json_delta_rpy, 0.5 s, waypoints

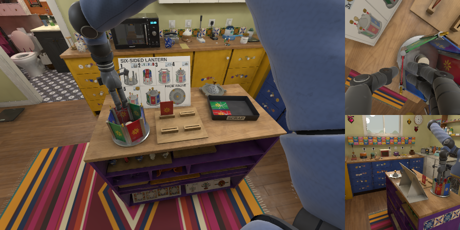R 695 146 144, 0 0 -100, -89 -45 0, 18, tips 0 -20 176, 15 19 178, -15 20 177. Camera 138 -17 554, 72 -13 -68, -18 -98 0

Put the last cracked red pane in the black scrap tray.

{"arm": {"position": {"x": -0.7, "y": 0.6, "z": -19.5}, "rotation": {"roll": 0.0, "pitch": -0.1, "yaw": 0.0}, "grip": 0.13, "thumb": {"thumb_x": 0.0, "thumb_y": -1.2, "thumb_z": 0.6}, "index": {"index_x": 0.0, "index_y": 0.7, "index_z": 0.6}, "middle": {"middle_x": 0.0, "middle_y": -0.2, "middle_z": -0.2}}}
